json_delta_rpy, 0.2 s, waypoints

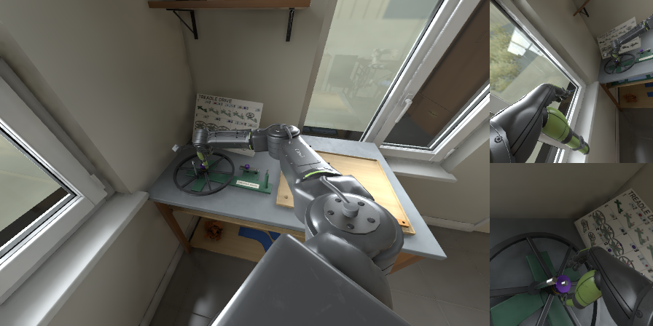R 627 -375 82, -1 -2 -100, 88 -47 0, 52, tips 11 12 124, 24 78 126, 6 79 125, -10 40 66, -22 39 59. L 206 271 500, 24 -11 -97, -87 43 -26, 96, tips 15 12 123, 21 -106 124, 4 -106 125, -13 -107 122, -28 -104 102. Base. Head -48 42. Camera 77 -62 618, 50 -55 -67, -74 -67 0

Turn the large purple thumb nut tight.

{"right": {"position": {"x": 6.3, "y": 33.1, "z": 0.7}, "rotation": {"roll": 0.1, "pitch": -0.4, "yaw": 0.1}, "grip": 0.52, "thumb": {"thumb_x": 4.6, "thumb_y": 2.6, "thumb_z": 0.2}, "index": {"index_x": 0.0, "index_y": 1.0, "index_z": 0.0}, "middle": {"middle_x": 0.1, "middle_y": -0.4, "middle_z": 0.1}, "ring": {"ring_x": 0.0, "ring_y": 0.7, "ring_z": -0.4}, "little": {"little_x": 0.6, "little_y": -0.2, "little_z": -0.8}}, "left": {"position": {"x": 0.3, "y": 0.1, "z": -0.3}}, "base": {"forward": 0.1, "left": 0.0, "turn_left": 0.0}}
